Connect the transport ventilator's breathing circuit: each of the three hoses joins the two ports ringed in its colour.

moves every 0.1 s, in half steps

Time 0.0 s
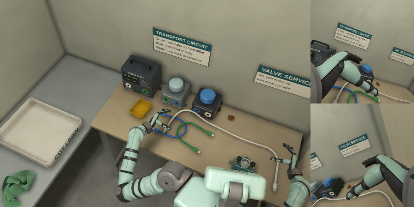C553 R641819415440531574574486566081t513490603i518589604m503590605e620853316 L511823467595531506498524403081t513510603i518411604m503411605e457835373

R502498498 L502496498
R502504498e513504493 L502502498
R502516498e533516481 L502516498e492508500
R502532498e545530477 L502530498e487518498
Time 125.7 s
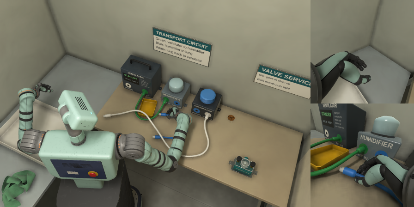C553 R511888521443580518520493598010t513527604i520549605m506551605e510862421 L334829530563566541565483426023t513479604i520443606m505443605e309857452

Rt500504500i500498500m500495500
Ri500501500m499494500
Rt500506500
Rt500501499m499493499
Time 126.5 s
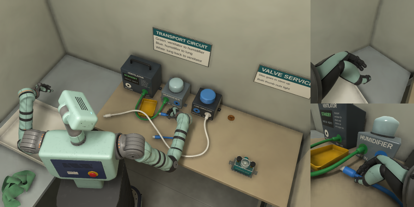C553 R512888521443580518520493598009t513526605i520547605m506547606e510861421 L334829530563566541565483426023t513479604i520443606m505443605e309857452

Rt501514496i499495499m499494497
Rt501510497i499497499m499494498
Rt501511497i499497499
Rt501513496i499496498m499493497
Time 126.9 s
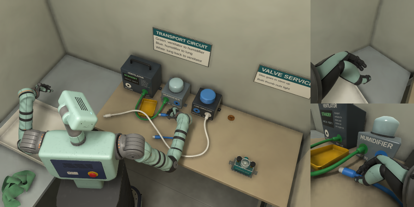C553 R511888520443580517520493598007t513528605i520546605m506549606e510862421 L334829530563566541565483426023t513479604i520443606m505443605e309857452

Rt501514496
Rt501515495i499495498m499492496
Rt501516495
Rt501517495i499494498m499491496
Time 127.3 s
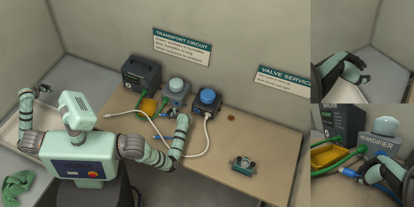C553 R511888520443580517520493598007t513528605i520547605m506549606e510862421 L334829530563566541565483426023t513479604i520443606m505443605e309857452

R501502498
hold
hold
R501498498
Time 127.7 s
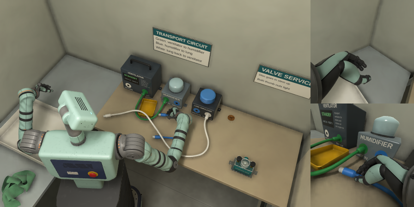C553 R511888520443580517520493598007t513529605i520547605m506549606e510861421 L334829530563566541565483426023t513479604i520443606m505443605e309857452

R503480495
R505454491
R506424485t501513496i499495499m499492497
R508406482t501511497i499496499e537472489
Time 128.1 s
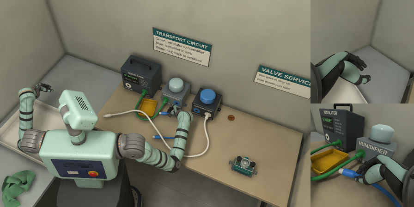C553 R512881519443581517520493598007t513529605i520547605m506549606e514858419 L335829530563566541565483426023t513479604i520443606m505443605e309857452

R509396480499500502500t501513496e542464492
R511392481499500506500t501515495i499495498m499490496e548456493
R515396479498500508500t501516495i499494498e550448494
R518398473496500511500t502518494i499493497m499489495e549444492
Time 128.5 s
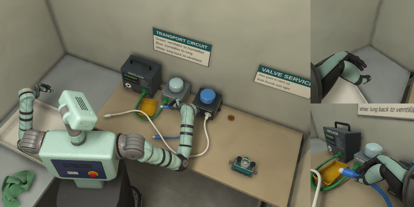C553 R515859515442579517520495598007t513528605i520546605m505549607e524849417 L335829530563566541565483426023t513479604i520443606m505443605e309857452

R523398469495500513500e547440491
R526400467496500511500e544438489
R527400465496500511500e539436486
R528402463495500513500e534436485
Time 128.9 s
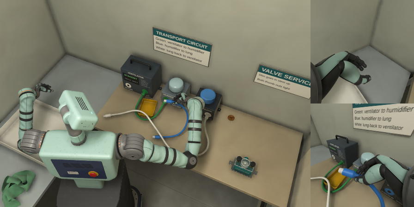C553 R521834508434574514521501598006t513528605i520545605m505549607e534835414 L335829530563566541565483426023t513479604i520443606m505443605e309857452

R529404462495500513500e529436487
R528404463496500511500e526434487
R520402465494500510500e522434490
R509402468493500512500
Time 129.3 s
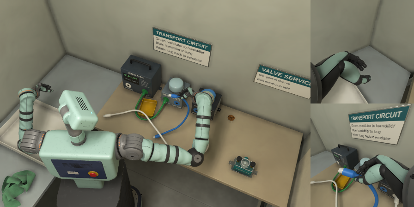C553 R526815501429569511521506598006t513528605i520545605m505549607e540820411 L335829530563566541565483426023t513479604i520443606m505443605e309857452

R483404478495500513500
R453410489496500511500
R431422499496500511500
R416434509496500511500
